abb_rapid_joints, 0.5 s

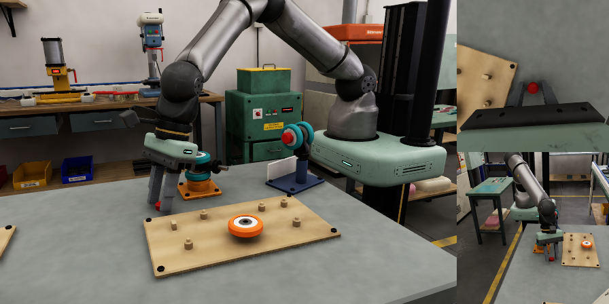R joints 0 51 33 81 -39 41 -157, 672 240 17, 27 11 -96, 39 -92 0, 35. Torso joints 456. Camera 738 820 285, -32 -90 -29, -94 34 -2
MoveAbsJ [-0.2,51.2,33.3,81.0,-38.6,41.0,-156.9], vmax, fine, tool0;
g_MoveTo 35.1;
Set_torso [455.5];

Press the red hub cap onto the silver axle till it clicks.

MoveAbsJ [-0.2,51.2,33.3,81.0,-38.6,40.9,-156.9], vmax, fine, tool0;
g_MoveTo 13.1;
